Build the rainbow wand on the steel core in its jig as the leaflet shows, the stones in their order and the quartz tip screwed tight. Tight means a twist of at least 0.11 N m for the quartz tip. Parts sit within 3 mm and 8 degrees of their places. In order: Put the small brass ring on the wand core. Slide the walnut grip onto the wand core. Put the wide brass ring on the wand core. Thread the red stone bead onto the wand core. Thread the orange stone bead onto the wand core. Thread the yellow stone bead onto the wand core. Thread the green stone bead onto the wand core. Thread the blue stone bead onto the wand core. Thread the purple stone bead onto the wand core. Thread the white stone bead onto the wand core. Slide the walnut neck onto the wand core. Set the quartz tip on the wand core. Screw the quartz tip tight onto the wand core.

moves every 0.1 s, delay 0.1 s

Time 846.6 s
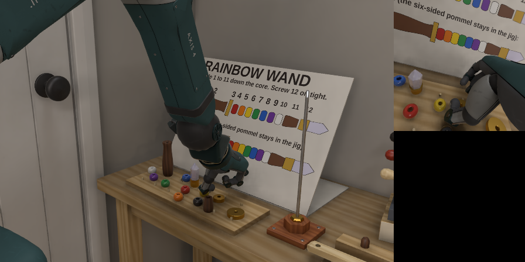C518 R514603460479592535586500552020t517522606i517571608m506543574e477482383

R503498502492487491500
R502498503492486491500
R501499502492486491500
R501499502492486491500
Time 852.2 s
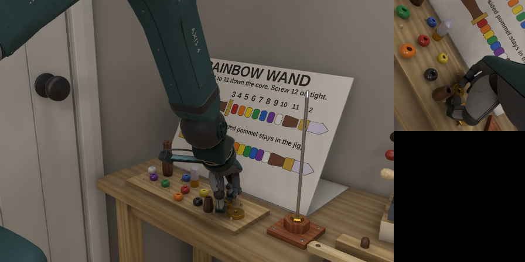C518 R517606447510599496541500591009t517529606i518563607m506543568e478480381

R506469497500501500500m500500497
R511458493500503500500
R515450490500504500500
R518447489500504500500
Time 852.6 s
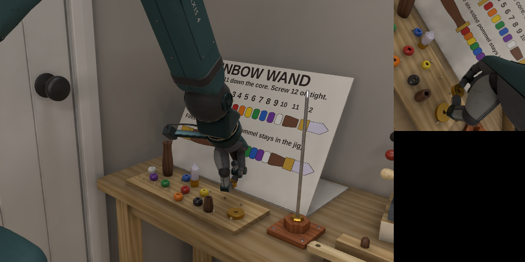C518 R520592446510599496544499590009t517529606i518563607m506543565e476472376

R518447489499504500500
R519447489499504500500
R519447488499504500500
R519447488500504500500
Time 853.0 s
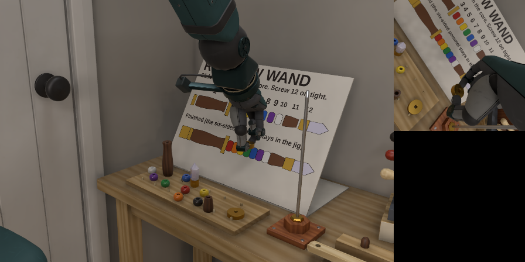C518 R528570441509599495548500587009t517529606i518563607m506543565e472461364

R519447488500504500500
R519447488500504500500
R522451487499505501500
R526459484499506501500
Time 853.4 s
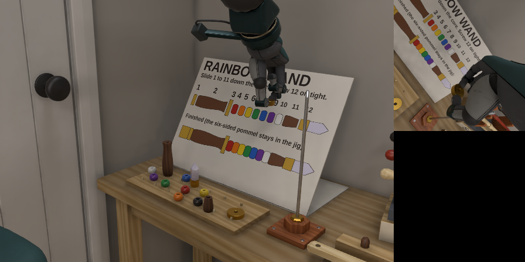C518 R535548436509599495554500584009t517529606i518563607m506543565e468453355

R529473481500506500500
R529485480500506500500
R528496480500506500500
R526502482500506500500
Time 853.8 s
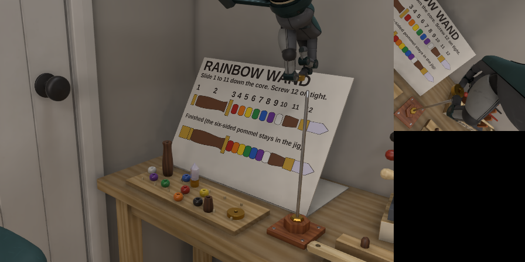C518 R546537428508599493561500579009t517529606i518563607m506543565e469451350

R521505485500505500500
R514504490
R508502494
hold
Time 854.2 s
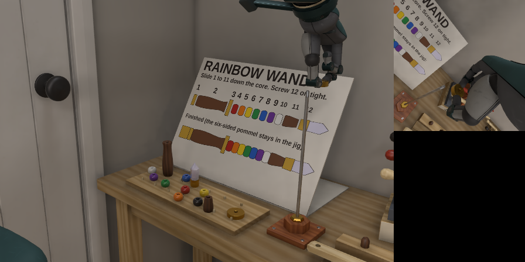C518 R554539423508599493566500576009t517529606i518563607m506543565e472453349

hold
R500500500500500500500
hold
R497501502
R491502507500498500500
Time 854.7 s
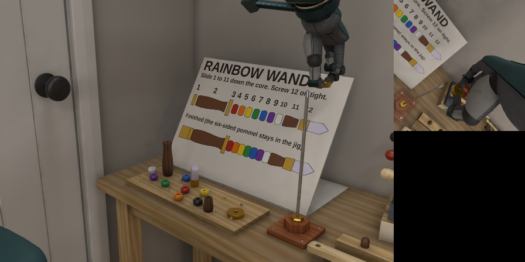C518 R554539423508599493566500576009t517529606i518563607m506543565e472453349

R487502510500497500500
R488502509500497500500
R493503505
R497503502
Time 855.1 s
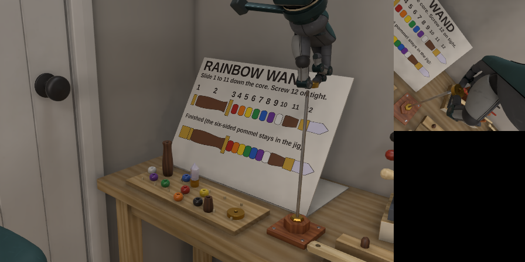C518 R550540426508599493563500578009t517529606i518563607m506543565e471452350

R499505501
R499506501
R500506500
R500503500
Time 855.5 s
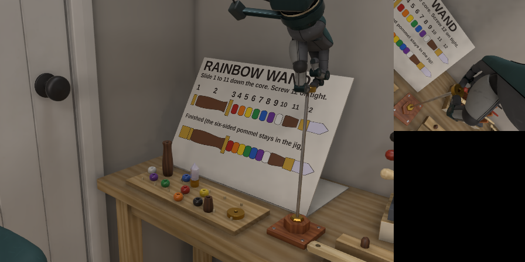C518 R549542427508599493563500578009t517529606i518563607m506543565e472453350

hold
hold
R500503500501501500500
R500507500502503501500
R500508499505508503500
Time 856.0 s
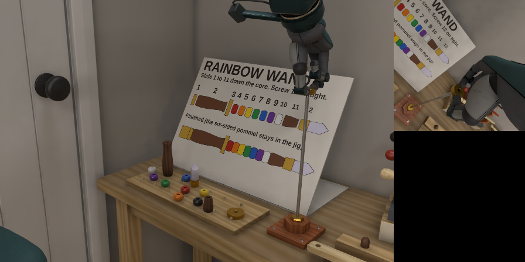C518 R549544427508600494564500577009t517529606i518563607m506543565e472453351

R500505499507512505500
R500503499508513506500
R500502499508513506500
R500503499508512505500
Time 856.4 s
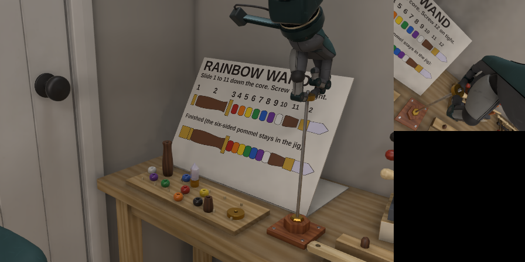C518 R549546427501600502574498567009t517529606i518563607m506543565e472453351

R500502499507512505500
R500502499507511505500
R500503499507511505500
R500503499507511505500
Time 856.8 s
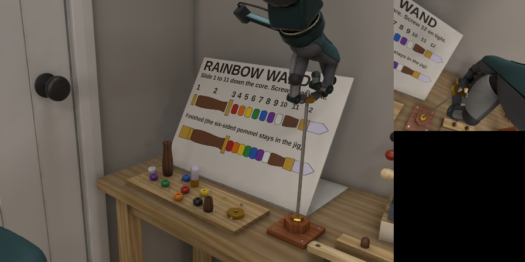C518 R549547427495599513584497554009t517529606i518563607m506543565e472453350

R500503499508511505500
R500503499508511505500
R500503499507510505500
R500506500504507503500
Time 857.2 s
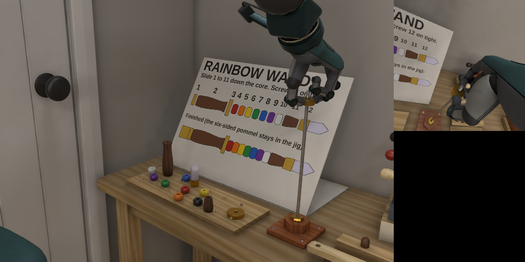C518 R548548427491596525592499539009t517529606i518563607m506543565e472453349

R500511500
R500520500
R500527500500500500500
R500532500
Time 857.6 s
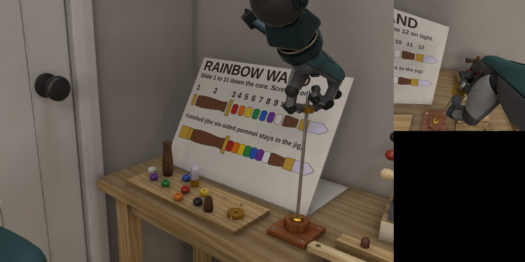C518 R548552427490595529594500533009t517529606i518563607m506543565e474454351

R500534500
R500535500
R500535500
R500535500
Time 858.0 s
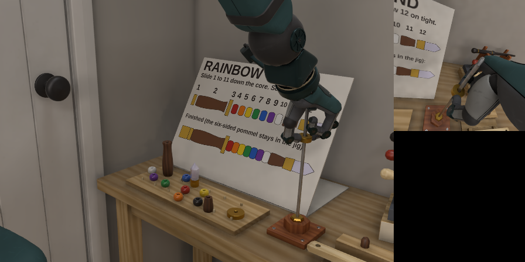C518 R548566427490595529594500533009t517529606i518563607m506543565e479459355

R500535500
R500536500
R500535500
R500535500
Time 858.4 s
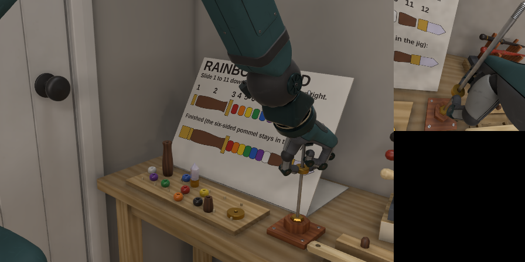C518 R548581427490595529594500533009t517529606i518563607m506543565e485466361

R500534500
R500531499
R500525499
R500518500
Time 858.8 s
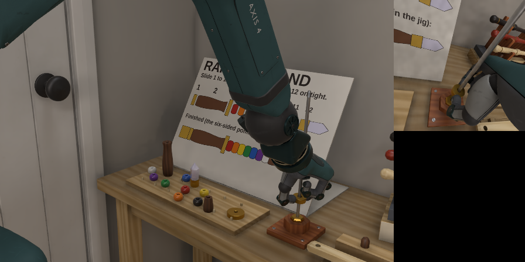C518 R548595427490595529594500533009t517529606i518563607m506543565e490474366

R500513500
R500509500
R501505500
R500503500
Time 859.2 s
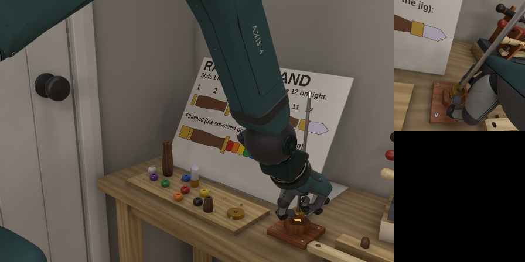C518 R548601427490595529594500533009t517529606i518563607m506543565e492478368

Rt499501499i501495498m500501500
hold
hold
Rt500501500i501498499
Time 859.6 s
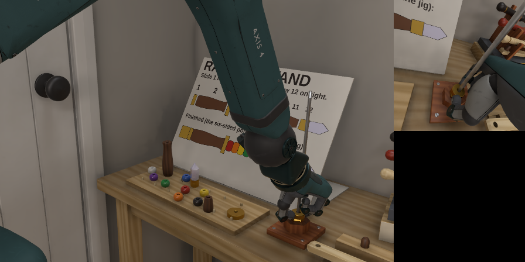C518 R548602427490595529594500533009t517529606i518563607m506544565e493479368

Rt501500500i499500500m500499500
Rt500498500i499502500
Rt499496500i499504500
R500500500t499491501i499509500m500500502
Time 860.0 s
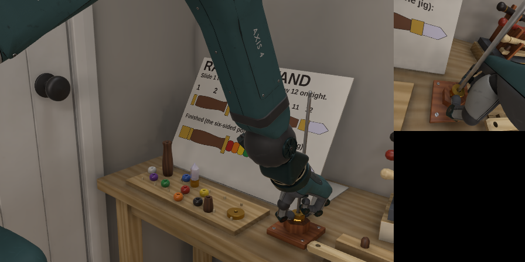C518 R548602427490595529594500533010t518528606i518564608m506544565e493479368

Rt499492501m500500506
Rt500496500m500500506
Rm500500506
R501495497m500500504
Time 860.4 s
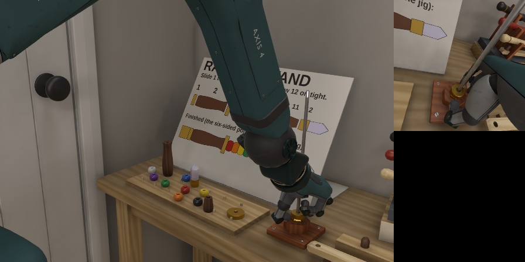C518 R548602427490595529594500533023t517520607i517573608m506543570e493479368

R503486492500501500500
R504472490500502500500m500500502
R503458493
R501448497
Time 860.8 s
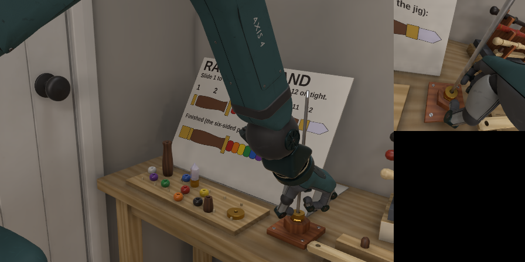C518 R549596425490595529595500532023t517521607i517573608m506543574e491474365

R500443499
R500442500
R500442500
R500441501
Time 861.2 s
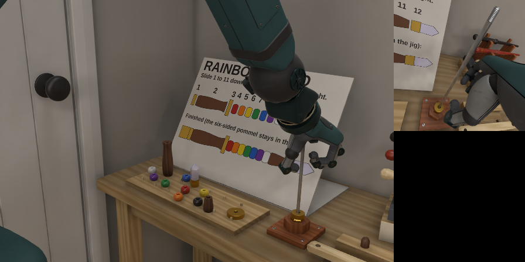C518 R550573424491595530595499531023t517521607i517573608m506543574e482461356

R500441501500501501500
R498443503502501501500
R494445507503501500500
R483459517504500501500
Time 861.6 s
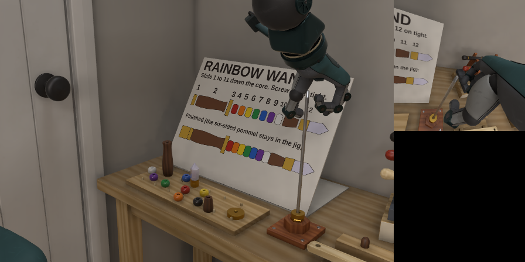C518 R549549424491595531595500530023t517521607i517573608m506543574e472452348

R471479531505497501500
R463499541505495501500
R460512542505494501500
R459520540505494502500
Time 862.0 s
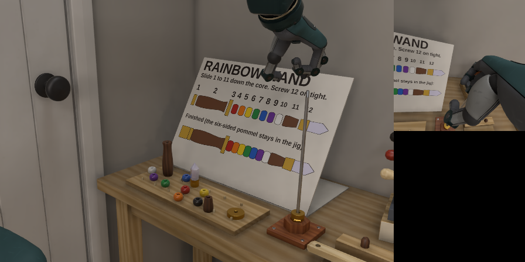C518 R539538435488592536594499534023t517521607i517573608m506543574e466450347

R460526537505495502500
R461531535505495502500
R462533535506495502500
R462532535506496502500
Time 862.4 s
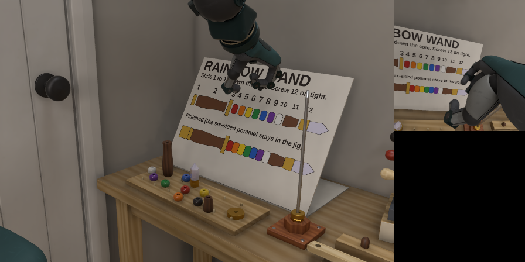C518 R523548451483589541591498541023t517521607i517573608m506543574e465453356

R462532534505496503500
R462532534505496503500
R462532534505496503500
R462532534505496503500
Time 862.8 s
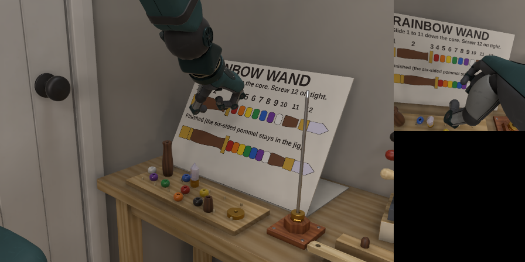C518 R508562465477585547589499546023t517521607i517573608m506543574e465460367

R462532534505496503500
R464531532505496503500
R468528529504497503500
R472525525504497503500
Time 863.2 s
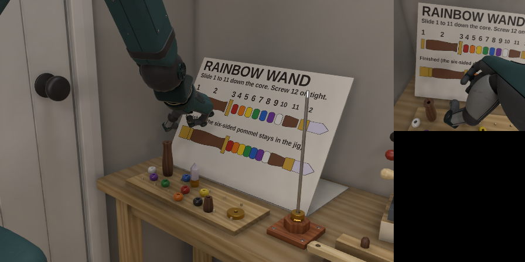C518 R491576481470581551585499552023t517521607i517573608m506543574e463472382

R477521521503498502500
R482516515502498502500
R489510509
R495504505
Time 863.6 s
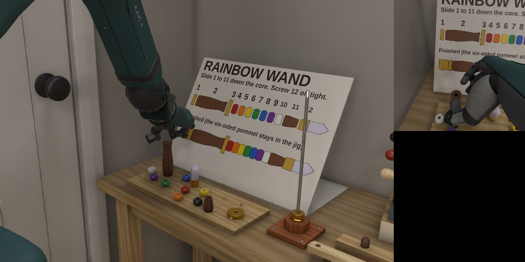C518 R483584488466578552584500554023t517521607i517573608m506543574e461478388

hold
R499500500
hold
hold
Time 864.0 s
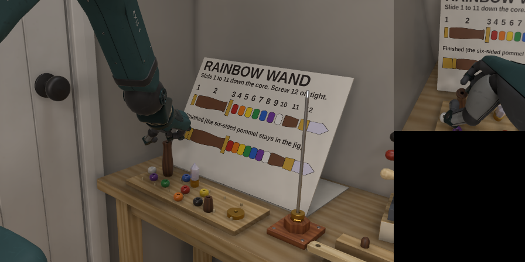C518 R481585489465578552584500555023t517521607i517573608m506543574e460479389

R505506501
R508513503500501500500
R507519503
R503521501
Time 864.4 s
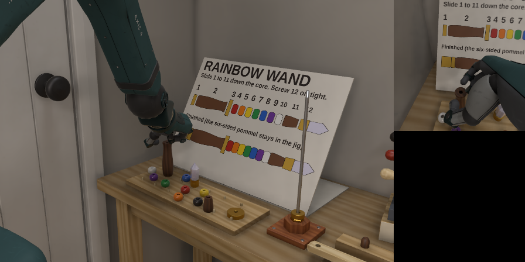C518 R483587490466578552584500554023t517521607i517573608m506543574e461481390

R501522499
R500522499
R500521500
R500517500
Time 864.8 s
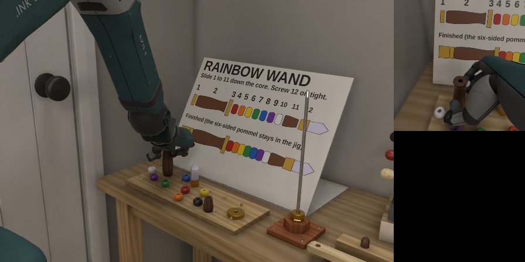C518 R483596490466578553584500554023t517521607i517573608m506543574e463488393

R501511500
R501507499
hold
hold
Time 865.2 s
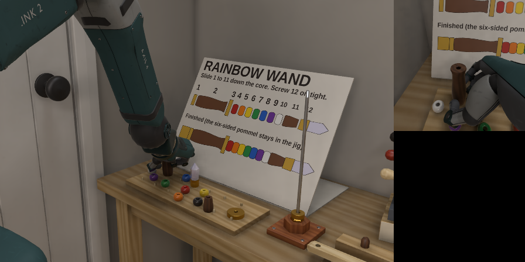C518 R483602490466578553584500554023t517521607i517573608m506543574e463492395

hold
R500500500t500505500i500495500
hold
Ri501495500
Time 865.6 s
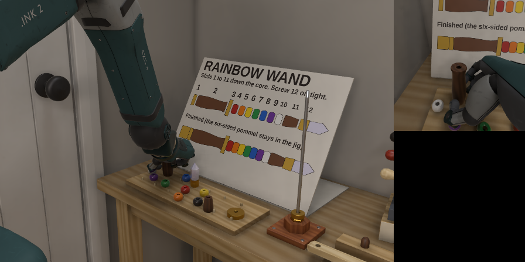C518 R483602490466578553584500554021t517521607i517572608m506543574e463492395

Ri501495500
Rt501502500i501495500
Rt500497500i500495500
Ri500495500
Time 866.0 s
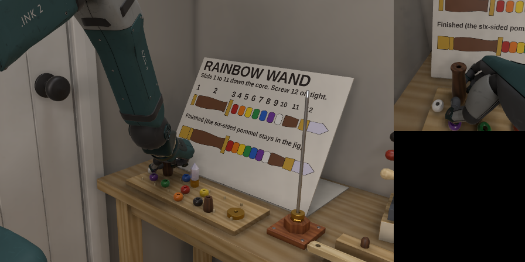C518 R483602490466578553584500554013t517526607i518566608m506543574e463492395

Rt500500499i500499499
Rt500505499i500498499m500500498
Rt501507498i501497498m500500497
Ri501496498m500500497
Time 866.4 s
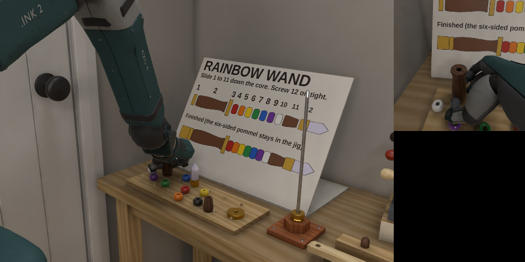C518 R483602490466578553584500554013t517525606i518563607m506543574e463492395

Rt501505499i501494498m500500497
R500497500m500500497
R500493500i501493497m500500497
R501487499t499504498m500500497
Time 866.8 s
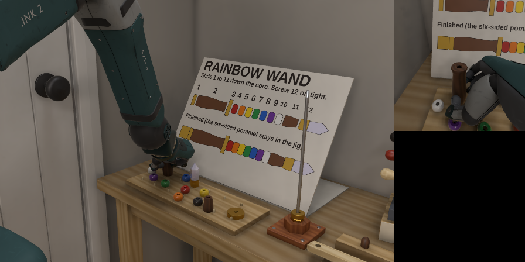C518 R483601490466578553584500554010t518528607i518563608m506543569e463491395

R503480497
R510474491500502500500m500500497
R520470481500504500500
R527467474500506500500i501493497m500500497
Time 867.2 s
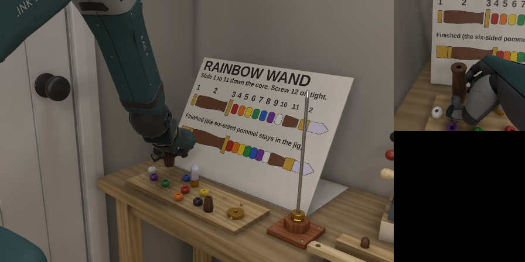C518 R485594488467578553585500553010t518528607i518564608m506543567e463486392

R530465471500506500500
R531465470500507500500
R532465470500507500500m500501499
R532465470500507500500
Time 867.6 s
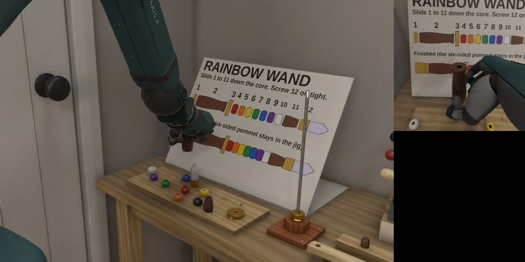C518 R497580477472578556589500545010t517528607i518564608m506543564e466473382

R532465470500507500500
R532465469499507500500
R532464469499508500500
R532464470500508500500
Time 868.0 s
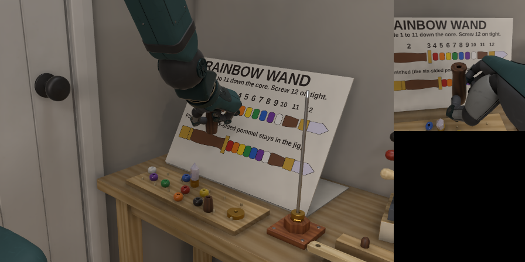C518 R510565464478578559593500535010t517529607i518564608m506544563e467462369

R532465470500508500500
R533465470499508500500
R533465469499508500500
R533465469500508500500
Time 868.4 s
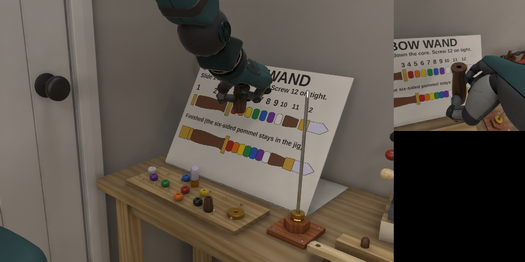C518 R524551452484578561597500525010t517529607i518564608m506544563e466454357

R533466469500508500500
R532470469500508500500
R531478471500508500500
R528487473500507500500
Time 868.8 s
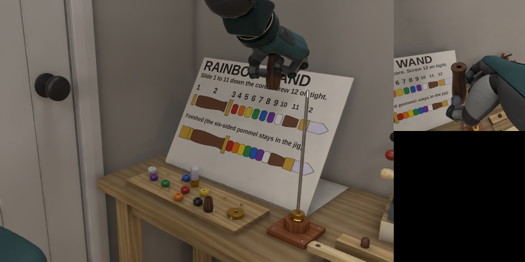C518 R537537439492578563599500513010t517529606i518564608m506544563e464449347

R525496477499506500500
R519501482499504500500
R512503489500503500500
R506502494
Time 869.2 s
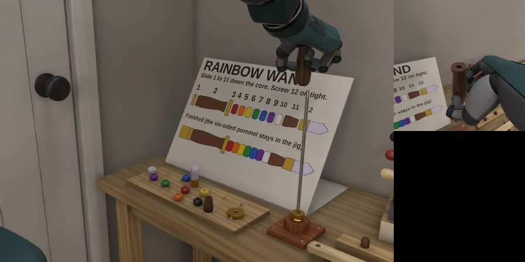C518 R547534430497578563600500504010t517529606i518564608m506544563e465448343

R503501497
hold
hold
hold
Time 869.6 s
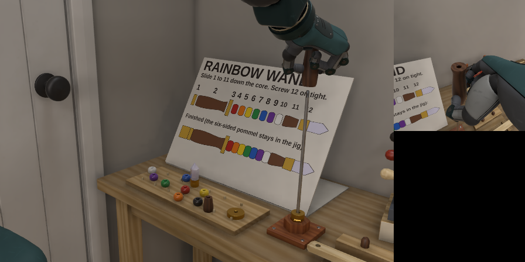C518 R549534429498578563600500503010t517529606i518564608m506544563e465448343

R499503500502501500500
R499505500503502500500
R500507501503502500500
R500508501
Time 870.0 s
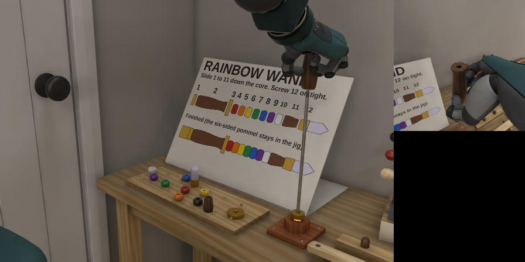C518 R548536429499576565600500501010t517529606i518564608m506544563e465448343

R500506500
hold
hold
hold
R500510500
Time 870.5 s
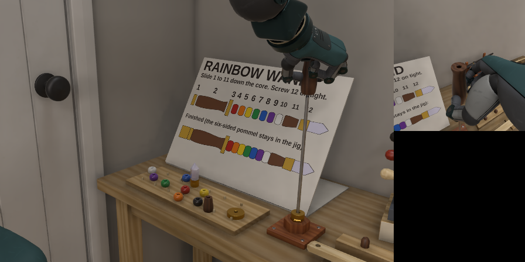C518 R548538429499575566600500501010t517529606i518564608m506544563e466449344

R500522500t499503499i502492496m500501499
R500534500
R500540500
R500544500
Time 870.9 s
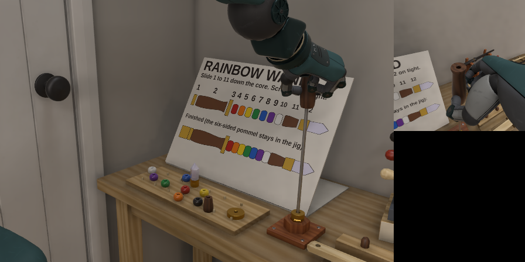C518 R548545429499575566600500501011t517528607i518564608m506545563e470451347

R500544500
R500544500500500500500
R500544500
R500544500
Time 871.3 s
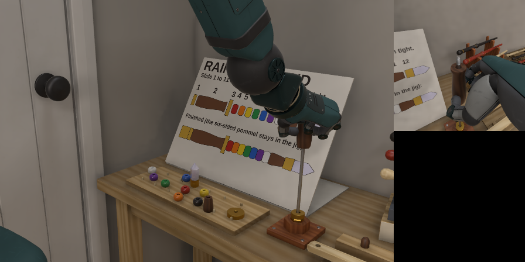C518 R548564429499576566600501501011t517528607i518564608m506545562e478458355

R500544499
R500543499
R500540499
R501532500
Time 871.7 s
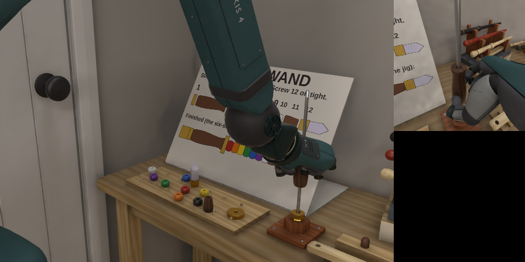C518 R548582429499576566600501501011t517528607i518564608m506545562e487469362

R501523499
R500514499
R500508499
R500504500
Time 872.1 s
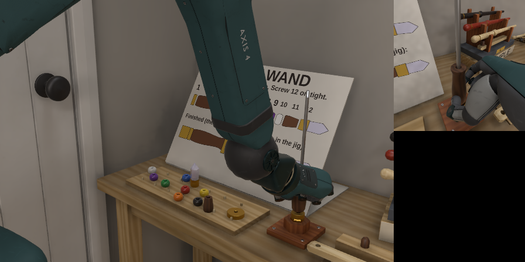C518 R548593429499575566600500501011t517528607i518564608m506545562e491476366

hold
hold
Rt500501499i500496498
Rt501500500i500499500
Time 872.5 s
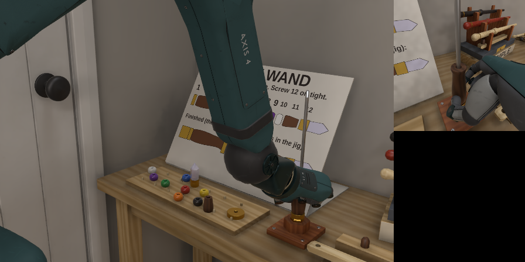C518 R548594429499575566600500501011t517528607i518564608m506545562e492477367

Rt500498500i500502500
Rt499495501i500504500
Rt498490500i499511499m500499503
Rt497491499i498512499m500499506
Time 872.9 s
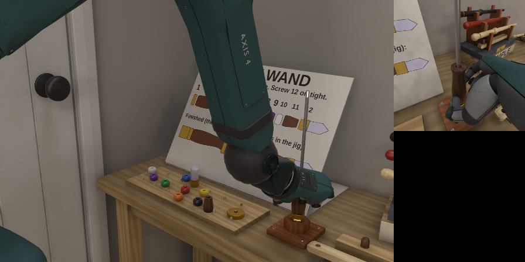C518 R548594429499576566600500501016t517525607i518567608m506545562e492477367

Rt500494499i499508499m500500507
Ri499502500m500500506
R500495497t501500500m500500505
R500486491500501500500m500499504
